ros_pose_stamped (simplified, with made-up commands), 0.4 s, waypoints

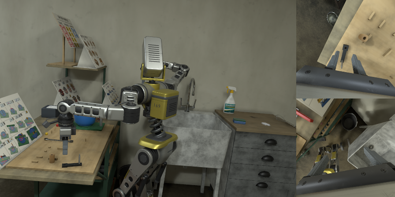R 308 -349 298, 0 0 -100, 0 -100 0, 110. L 96 605 97, 0 0 -100, 80 -60 0, 39. Base. Camera -757 1244 580, 54 -82 -20, -82 -56 9
right_pose: {position: {x: 0.3080, y: -0.3487, z: 0.2979}, orientation: {x: 1.000, y: 0.000, z: 0.000, w: 0.000}}
right_gripper: {position: 0.1100}
left_pose: {position: {x: 0.0963, y: 0.6053, z: 0.0967}, orientation: {x: 0.895, y: 0.447, z: 0.002, w: 0.000}}
left_gripper: {position: 0.0391}
base: {forward: 0.0000, left: 0.0000, turn_left: 0.000}

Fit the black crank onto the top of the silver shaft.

left_pose: {position: {x: 0.0969, y: 0.6066, z: 0.0265}, orientation: {x: 0.895, y: 0.445, z: 0.002, w: -0.001}}
base: {forward: 0.0001, left: 0.0000, turn_left: 0.000}
